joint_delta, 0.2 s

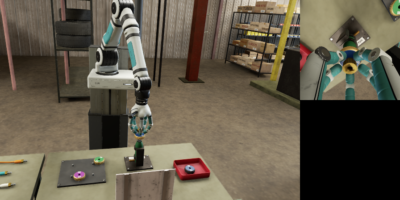R joints -26 31 118 -1 31 -156, 472 202 203, 0 -1 -100, -100 -4 0, 33, tips 0 -25 147, 23 -7 147, 15 20 147, -14 20 147, -24 -8 146. Torso joints 892. Base. Camera 1567 128 786, -93 10 -35, 8 99 6

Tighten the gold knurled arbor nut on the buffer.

R500500500499500389501t500500500i500500500m500500500r500500500l500501500 B500500500
